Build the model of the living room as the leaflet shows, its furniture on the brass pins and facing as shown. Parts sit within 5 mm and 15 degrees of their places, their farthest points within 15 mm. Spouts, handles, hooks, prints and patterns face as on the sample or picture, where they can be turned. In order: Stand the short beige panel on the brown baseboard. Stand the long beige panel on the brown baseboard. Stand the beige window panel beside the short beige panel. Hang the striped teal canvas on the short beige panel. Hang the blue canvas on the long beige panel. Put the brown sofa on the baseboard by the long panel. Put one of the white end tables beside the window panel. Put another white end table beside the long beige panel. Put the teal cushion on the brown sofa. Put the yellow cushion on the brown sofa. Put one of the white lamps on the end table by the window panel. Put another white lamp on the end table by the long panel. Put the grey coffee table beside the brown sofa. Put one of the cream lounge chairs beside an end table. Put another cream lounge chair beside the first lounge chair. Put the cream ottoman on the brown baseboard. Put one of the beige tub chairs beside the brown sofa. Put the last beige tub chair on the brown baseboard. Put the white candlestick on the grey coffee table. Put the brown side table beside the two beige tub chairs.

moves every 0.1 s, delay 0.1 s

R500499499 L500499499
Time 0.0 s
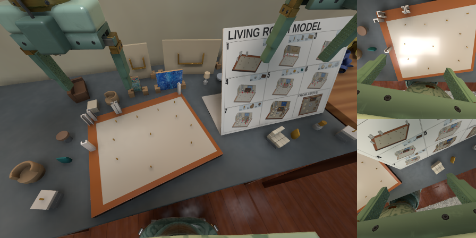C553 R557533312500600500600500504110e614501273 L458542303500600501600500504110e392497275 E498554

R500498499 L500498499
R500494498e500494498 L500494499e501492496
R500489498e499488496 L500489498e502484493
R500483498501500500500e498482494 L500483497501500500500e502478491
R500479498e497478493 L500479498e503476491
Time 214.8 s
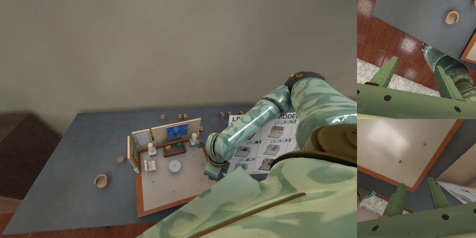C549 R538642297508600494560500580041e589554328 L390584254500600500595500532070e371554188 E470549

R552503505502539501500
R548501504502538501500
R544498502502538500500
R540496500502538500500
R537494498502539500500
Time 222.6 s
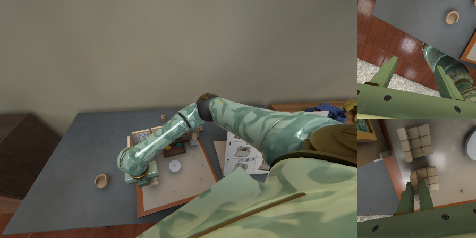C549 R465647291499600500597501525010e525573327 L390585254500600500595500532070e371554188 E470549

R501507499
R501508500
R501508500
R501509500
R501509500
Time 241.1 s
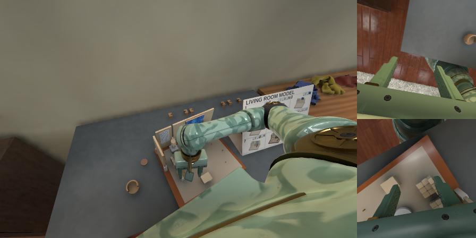C549 R507633292501597477400500496065e576578324 L390585254500600500595500532070e371554188 E470549

R443493493500529501500
R442497494500530501504
R442502495500530501500
R442506496500530501500e455513489
R444512496500530501500
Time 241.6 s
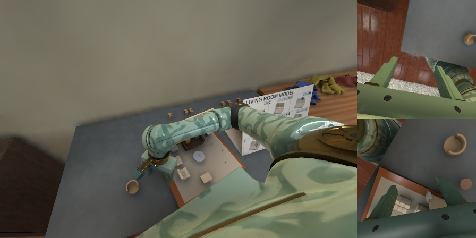C549 R477630289490597479411500547075e550582326 L390585254499600500595500532070e371554188 E470549

R447518496500530502500
R452524497500528502500
R460527497500525502500
R474525498501517501500
R486521499501509501500
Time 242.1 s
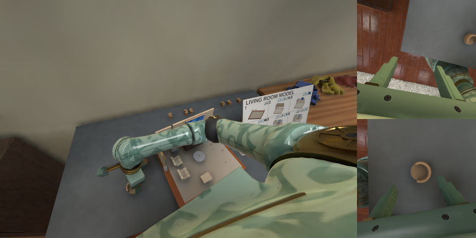C549 R451639287480597486445501583075e531590317 L390585254500600500595500532070e371555188 E470549

R495512501
R500505501500501501500
hold
hold
R502508500500501500500
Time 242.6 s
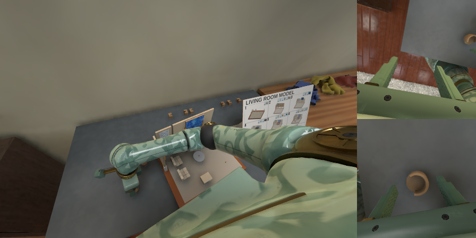C549 R447645287478597488452500588075e528593313 L390585254500600500595500532070e371555188 E470549

R503516500
R503522500
R502524500
R501522499
R501518499
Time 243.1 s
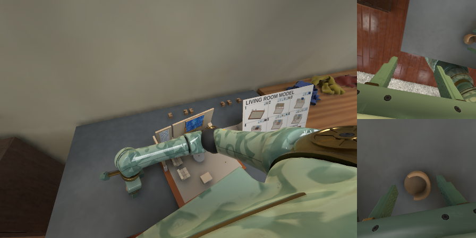C549 R447653287478597488453501588075e530595310 L390585254500600500595500532070e371555188 E470549

R500510499
R500504500
hold
R501499500500500500460
R501499500500500500460
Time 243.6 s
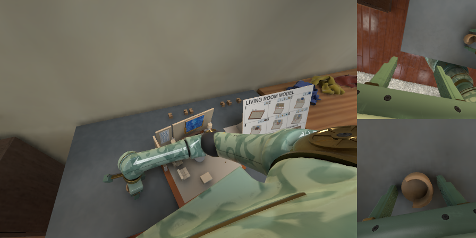C549 R447659287478597488453500588075e530597309 L390585254500600500595500532070e371555188 E470549

R500499500500500500460
R500500500500500500490
R500500500500500500490
R500500499500500500490
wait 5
R502489500500501500500
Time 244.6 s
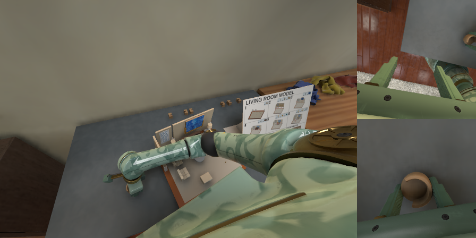C549 R447659287478597488453501588050e530597309 L390585254500600500595500532070e371555188 E470549

R504479500500503500500
R512473498500508500500
R522472497501513500500
R528474496500517500500
R530479495500518500500
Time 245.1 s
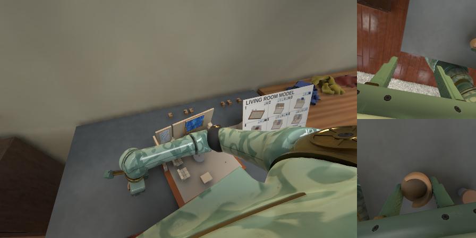C549 R454647286476597492465500594050e535595312 L390585254500600500595500532070e371555188 E470549

R530483495500519500500
R530485496500519500500
R531486499500519500500
R533487502500519499500
R534489507500519499500e529500501
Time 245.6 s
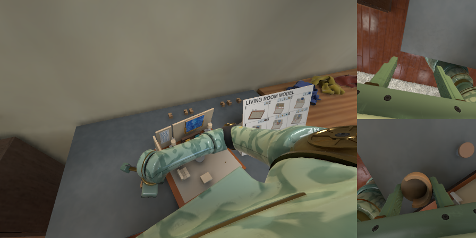C549 R471638285475597500502500600050e550595315 L390585254500600500595500532070e371555188 E470549

R535492511500518500500
R537494515500519500500
R539495520500519499500
R539496526500519499500
R540498531500518500500
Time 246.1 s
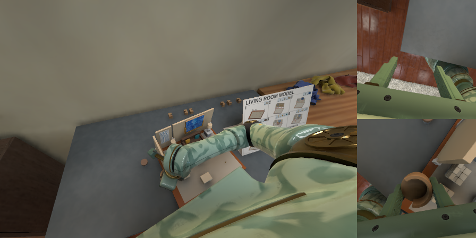C549 R489635292476597508532500595050e565593316 L390585254500600500595500532070e371554188 E470549

R542500536500518500500
R543501538500518500500
R542501539500518500500
R542500539500517499500
R542499540501516499500
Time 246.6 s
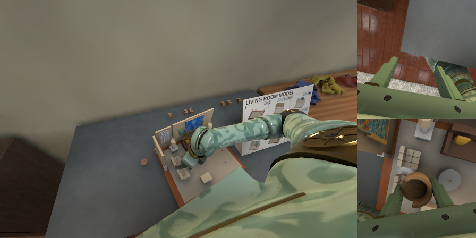C549 R510635311480597514561501580050e590579315 L390585254500600500595500532070e371554188 E470549

R542499539501516500500
R543498539501516500500
R543498538500515500500
R541505537500515500500
R539513536500514499500
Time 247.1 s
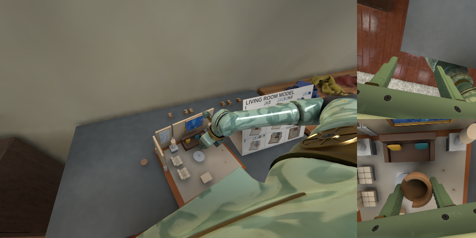C549 R532634332485597520580500560050e607560311 L390585254500600500595500532070e371554188 E470549

R530524526500510499500
R519531517501507500500
R510529508
R504521502
R501511500
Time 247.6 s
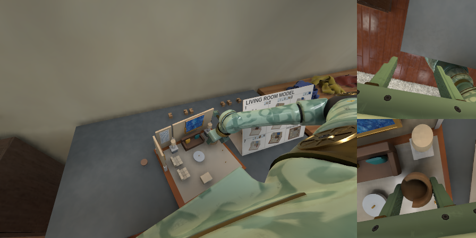C549 R543647342488597522588500548050e610558309 L390585254500600500595500532070e371554188 E470549

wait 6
R500499500
hold
hold
hold
R500501500499501500500
R500503499
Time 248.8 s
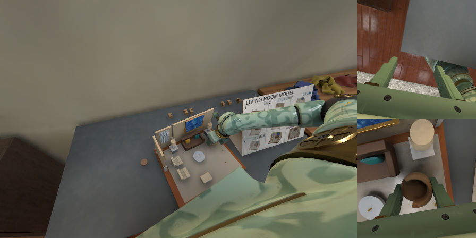C549 R543649342488597522588500548050e609560309 L390585254500600500595500532070e371554188 E470549

R501505499499501501500
R501506498499501501500
R501506499
R500506499
R500505500
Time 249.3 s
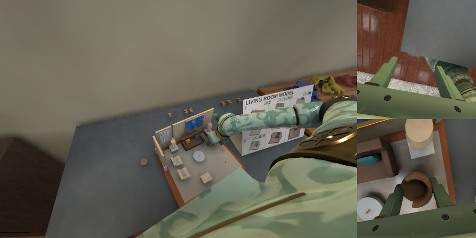C549 R544652342488597521589501546050e608561309 L390585254500600500595500532070e371554188 E470549

R500506499499500500500
R500507499
R500508499
R500509499
R500509500
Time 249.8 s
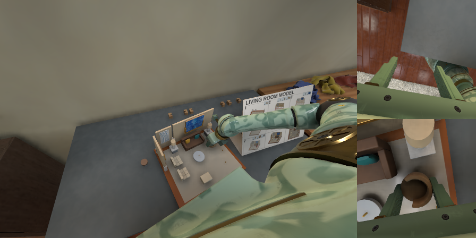C549 R544654342488597520589502546050e608562309 L390585254500600500595500532070e371554189 E470549

R500510500
R500511500
R500501501500500500500
R500501500
hold
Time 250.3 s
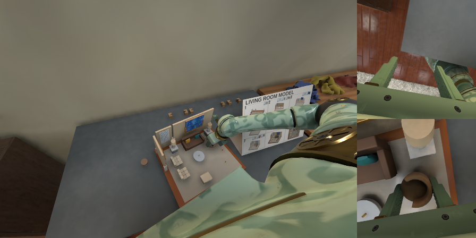C549 R544654342487597520589502546050e608562309 L390585254500600500595500532070e371554188 E470549

hold
hold
hold
R500500500
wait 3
R500500500500500500512
hold
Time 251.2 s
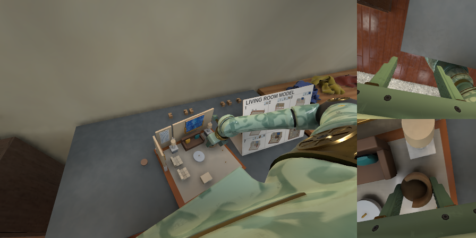C549 R544654342488597520589502546050e608562309 L390585254500600500595500532070e371554188 E470549

hold
hold
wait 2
R500491499
R500482499
R500470500
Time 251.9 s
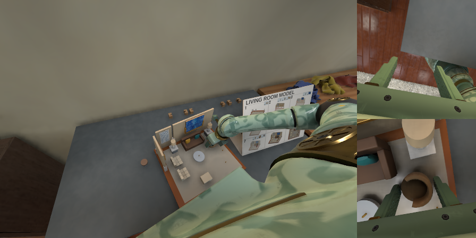C549 R544652342488597520589502546062e609560309 L390585254500600500595500532070e371554188 E470549

R498461501499499500500
R492453503499494500500
R485449506500489500500
R476450511500482500500
R468455514500476500503
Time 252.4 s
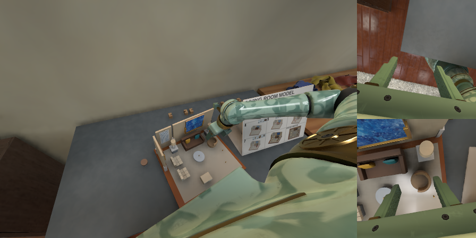C549 R541632343486597519585502553062e611551310 L390585254500600500595500532070e371554188 E470549

R461461516500472500500
R457465518500469500500
R454471520500468500500
R451477521500468500505
R450486522500470500500
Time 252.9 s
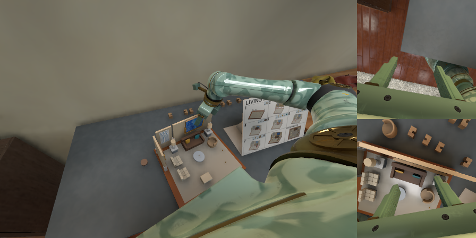C549 R521612352479597511549501587065e600558319 L390585254499600500595500532070e371554188 E470549

R449496522500473500504
R449507520500474500500
R450516516501474501500
R453525507501473501500
R456533499501471501500
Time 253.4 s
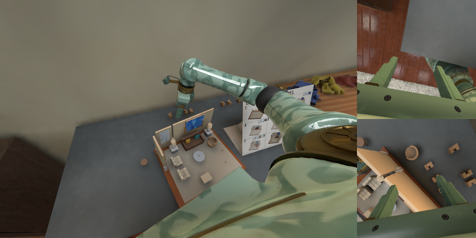C549 R495612362476597498499501600074e572568331 L390585254499600500595500532070e371554188 E470549

R465542494501474500500
R475548492501479500503
R485552493501486500500
R492549496501492501500
R497540498
